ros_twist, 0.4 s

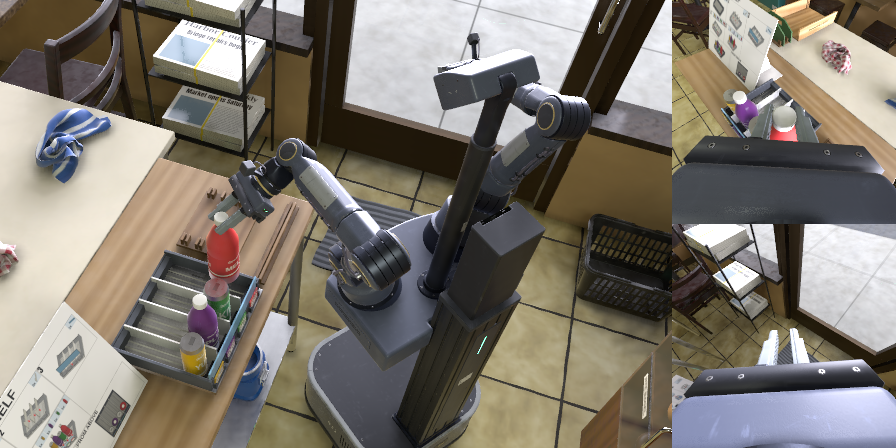R 415 -352 1079, 81 -13 -57, -16 -99 0, 16. L 227 472 1134, 12 81 -58, 99 -14 0, 30. Base. Camera -653 895 2383, 47 -40 -79, -57 -82 8

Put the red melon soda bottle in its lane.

right_twist: {linear: {x: 0.001, y: 0.000, z: 0.000}, angular: {x: 0.00, y: 0.00, z: 0.00}}
right_gripper: {position: 0.016}
left_twist: {linear: {x: -0.007, y: -0.004, z: -0.021}, angular: {x: 0.00, y: 0.00, z: 0.00}}
left_gripper: {position: 0.000}
cmd_vel: {linear: {x: 0.000, y: 0.000}, angular: {z: 0.000}}
